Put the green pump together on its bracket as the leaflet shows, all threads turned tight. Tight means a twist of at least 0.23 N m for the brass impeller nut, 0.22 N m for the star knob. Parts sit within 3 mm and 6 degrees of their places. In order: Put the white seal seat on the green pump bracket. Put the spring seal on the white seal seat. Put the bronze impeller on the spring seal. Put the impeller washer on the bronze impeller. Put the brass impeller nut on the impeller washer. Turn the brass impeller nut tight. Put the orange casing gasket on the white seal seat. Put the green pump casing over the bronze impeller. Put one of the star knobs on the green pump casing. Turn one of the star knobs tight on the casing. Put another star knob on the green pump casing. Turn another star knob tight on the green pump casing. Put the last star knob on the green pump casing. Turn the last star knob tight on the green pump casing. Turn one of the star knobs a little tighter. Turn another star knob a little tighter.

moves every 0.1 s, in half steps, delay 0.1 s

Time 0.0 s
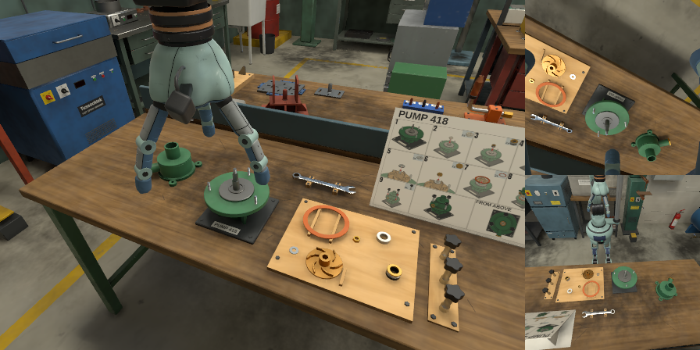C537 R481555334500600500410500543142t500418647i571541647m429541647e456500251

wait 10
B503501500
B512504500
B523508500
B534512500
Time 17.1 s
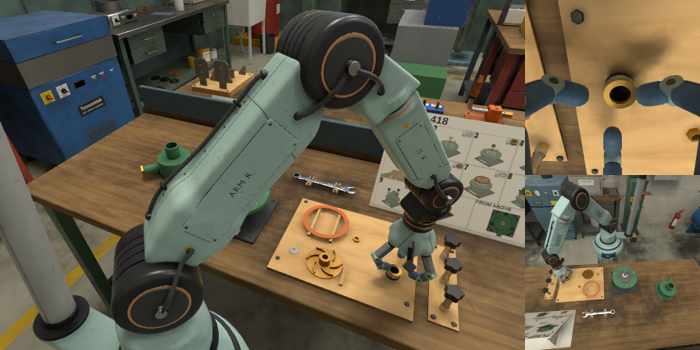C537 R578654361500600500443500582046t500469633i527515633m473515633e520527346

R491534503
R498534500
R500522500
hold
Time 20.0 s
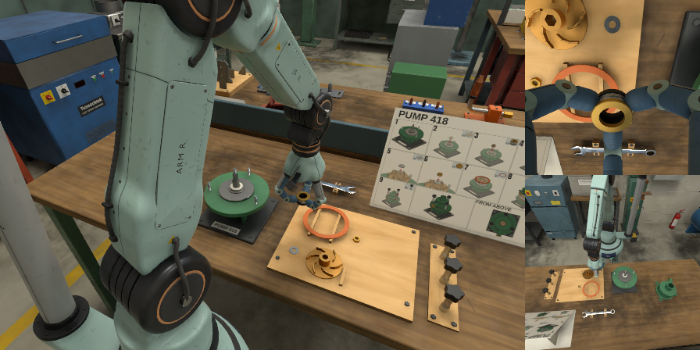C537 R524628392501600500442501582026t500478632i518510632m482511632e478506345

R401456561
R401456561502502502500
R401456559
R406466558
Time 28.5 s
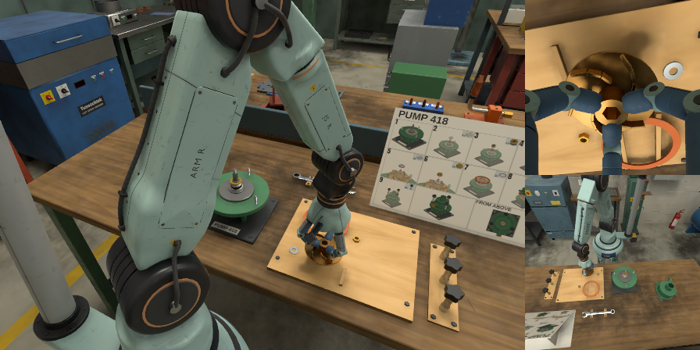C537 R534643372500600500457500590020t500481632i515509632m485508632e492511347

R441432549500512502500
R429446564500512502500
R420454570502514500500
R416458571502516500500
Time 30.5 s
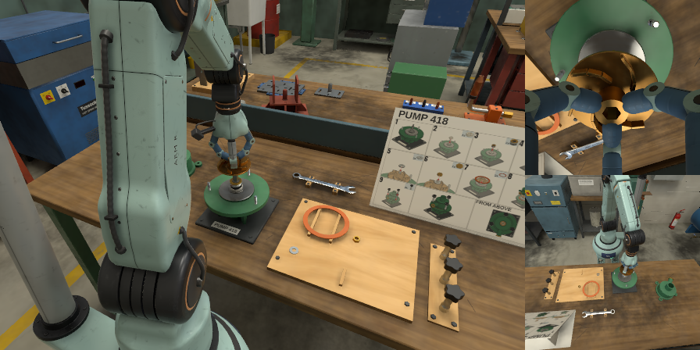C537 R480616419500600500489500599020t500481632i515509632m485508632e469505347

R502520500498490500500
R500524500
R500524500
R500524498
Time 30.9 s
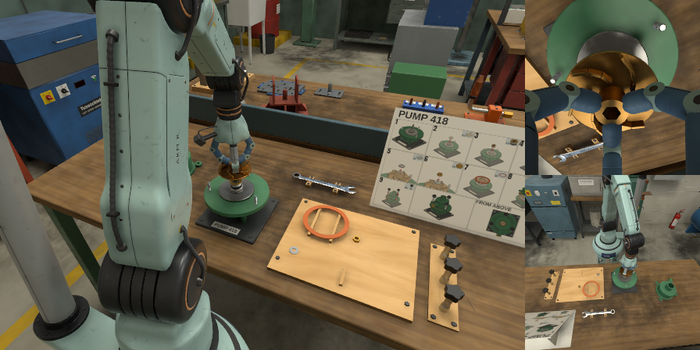C537 R480621419500600499485501599020t500481632i515509632m485508632e470506349

R500522500
R500522500i489492492
R500524500
R500518500
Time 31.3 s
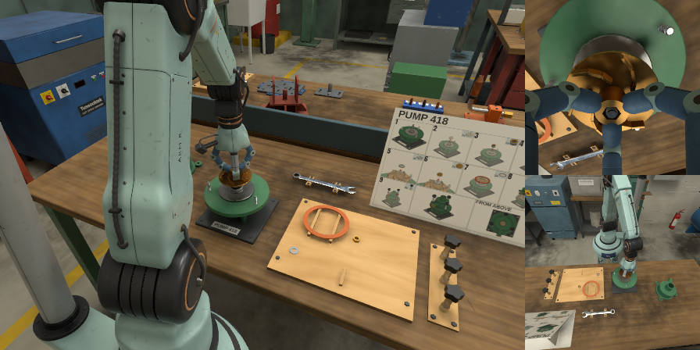C537 R480625419500600499485501599020t500481632i515509632m485508632e470507353

R500512500
R500506500
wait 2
R500502498t500504498i494496496m506497496
Rt500500501i499500500m501500500
Rt500498500i502501500m498501500
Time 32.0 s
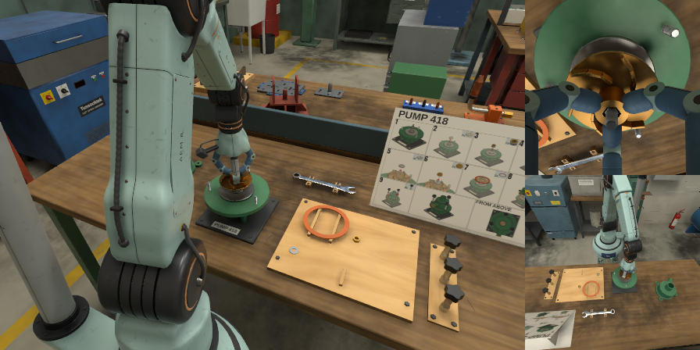C537 R480629419500600499485501599020t500481632i516509632m485509632e470508355

R500500500t500495500i504502500m497502500
Rt500494500i506503500m494503500
Rm494503500
Rm496502500
hold
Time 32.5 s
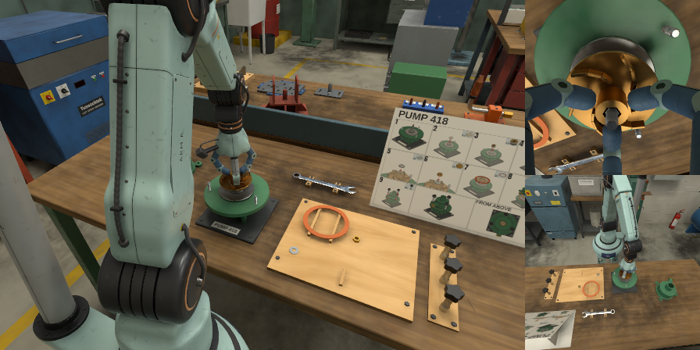C537 R480629419500600499485501599032t500475632i521512632m479511632e470508355

hold
hold
R502484498
R502456498500498500500
R512442488500496500500
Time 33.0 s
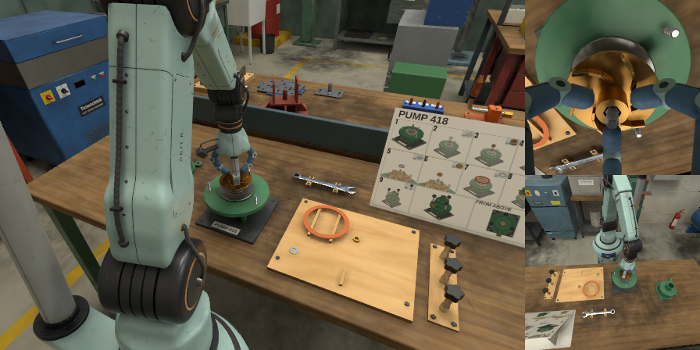C537 R480627419500600499485501599035t500474632i522513632m478512632e470508354

R527448472500494500500
R546476455500492500500
R563510437500490500500
R577534425500488500500
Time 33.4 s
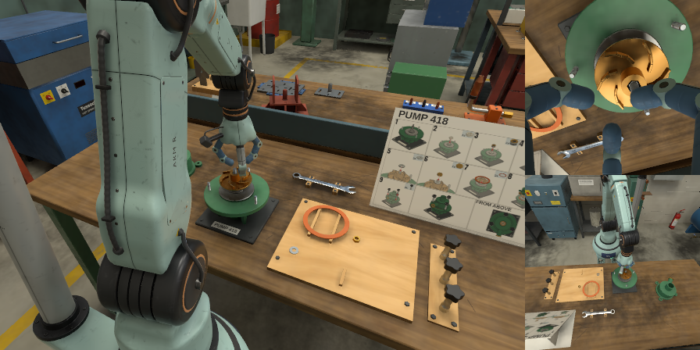C537 R486618413500600500481500598035t500474632i522513632m478512632e470504344

R584546420500486500500
R584550418500486498500
R582550420498486498500
R572554429498486498500
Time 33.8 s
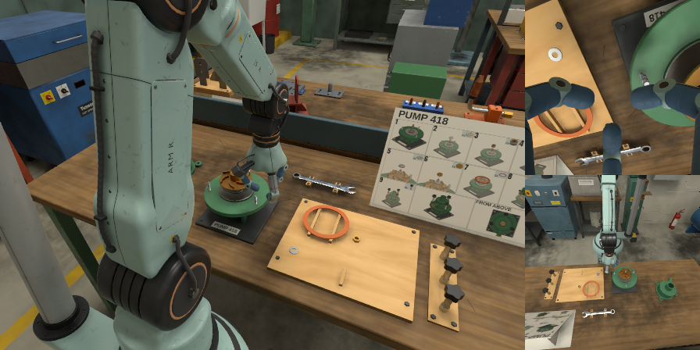C537 R503627396499600501471499596035t500474632i522513632m478512632e472504341

R562564439498488498500
R548576455498488498500
R533592469500488498500
R519590483500492498500
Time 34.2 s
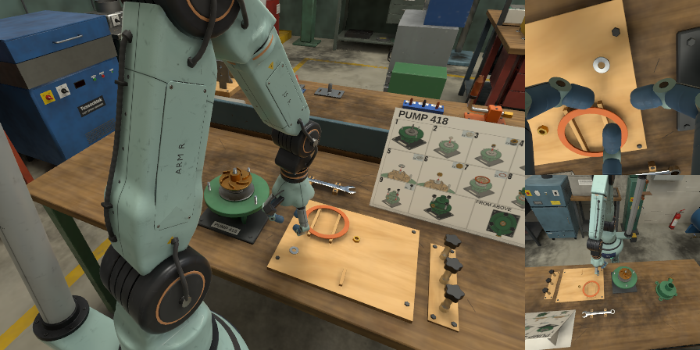C537 R517641382499600500461500592035t500474632i522513632m478512632e481507346

R508574491498496498500
R500548498500496500500
R498520500500498500500
hold
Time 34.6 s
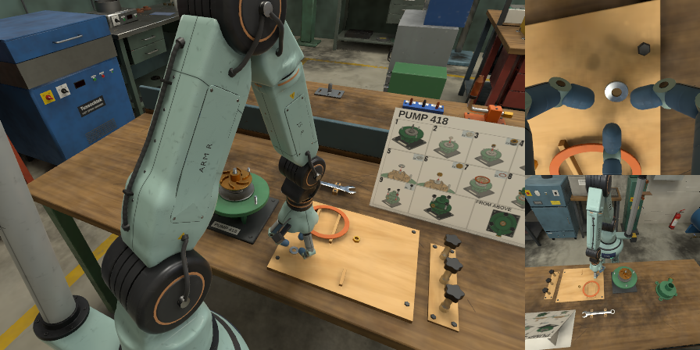C537 R519657380499600500457500590035t500474632i522513632m478512632e492514356

R500500500
hold
R498504502500492500500
R494512501500476500500
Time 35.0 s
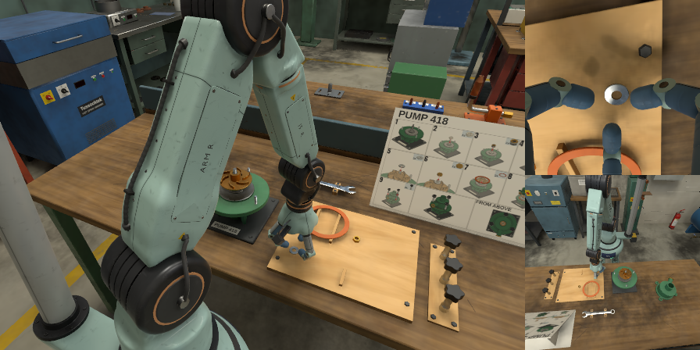C537 R519657380500600500457500590035t500474632i522513632m478512632e493515356

R494520501500472500500
R498522502500484498500
R500516500500494498500
R500508500
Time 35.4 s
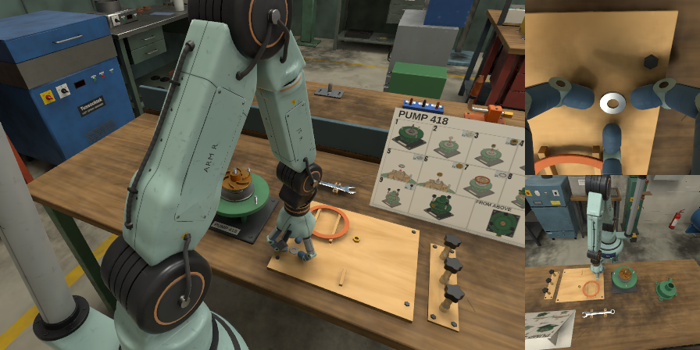C537 R518661380500600500444500583035t500474632i522513632m478512632e494517359

R500502500i500500501m500501501
hold
Rt500501501
Rt500505501i497498501m504498501
hold
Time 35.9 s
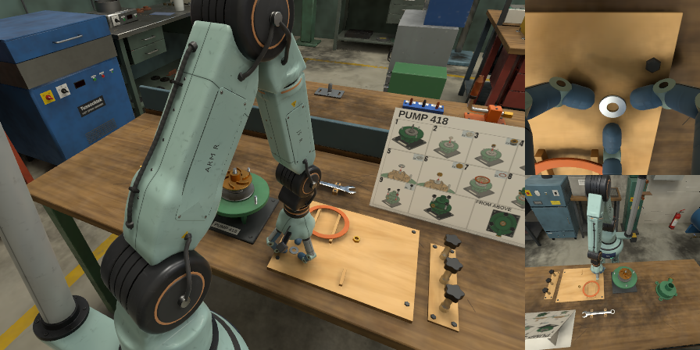C537 R518661380500600500443500582035t500474632i522513632m478512632e495517360

R500502500t500504500i496498500m504498500
Rt500503500i496498500m504498500
R500500500t500503500i496498500m504498500
R500500500t500503500i496498500m504498500
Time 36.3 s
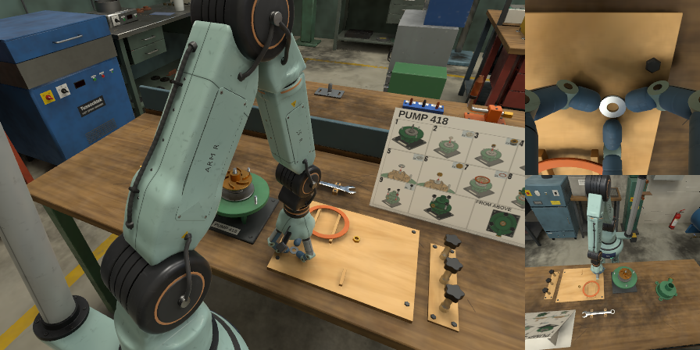C537 R518661380501600500443500582024t500480632i517510632m483510632e495517360

Rt500503500i496498500m504498500
Rt500504500i496498500m504498500
R500502500t500499500i500499500m501500500
Rt500501498i497498497m504498497
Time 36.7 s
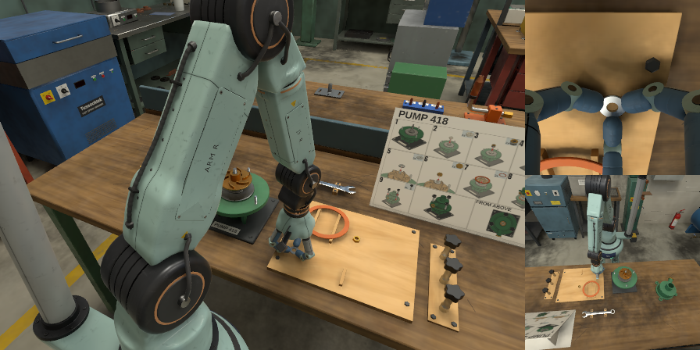C537 R518661380501600500443500582018t500483633i515509633m485509633e495517359

R500502500t500502498i496498497m505497497
Rt500503498m504497497
hold
hold
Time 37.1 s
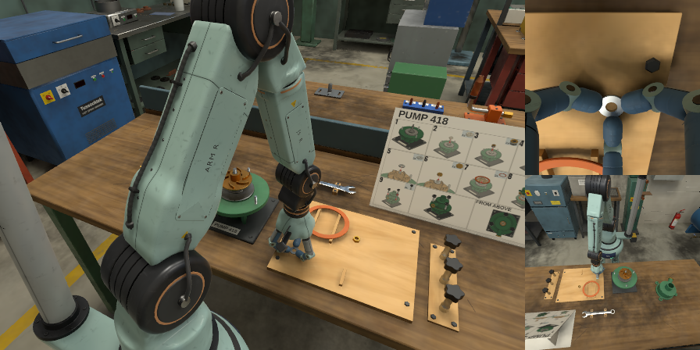C537 R518661380501600500443500582018t500481632i515509632m486508632e495517359

R500488500
R500472500
R498450502
R495432503
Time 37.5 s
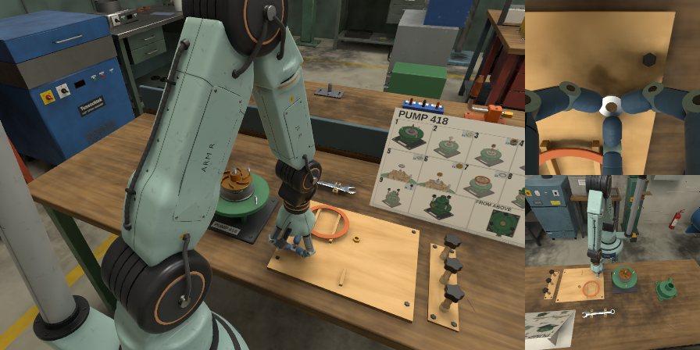C537 R518657380501600500443500582018t500482632i515509632m486508632e493515357

R486414514
R476408524
R461412540
R447422552500500502500
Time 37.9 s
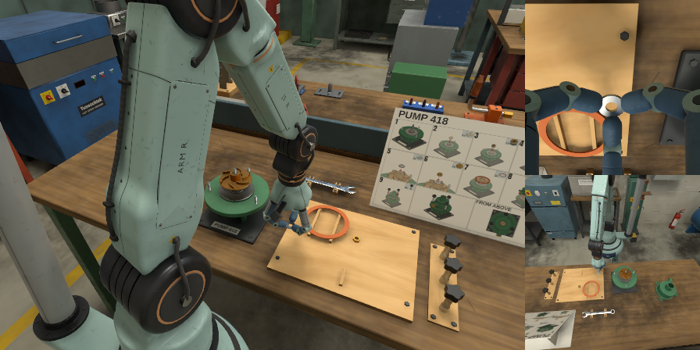C537 R514638384501600500443501582018t500482632i515509632m486508632e480507346

R435430564
R430438570
R427440575
R425440577
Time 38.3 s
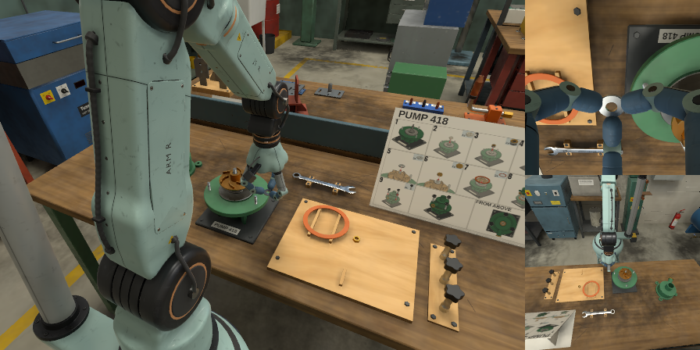C537 R500623398501600500443501582018t500482632i515509632m486508632e471503339

R427446573
R430456568
R442486558
R457518544
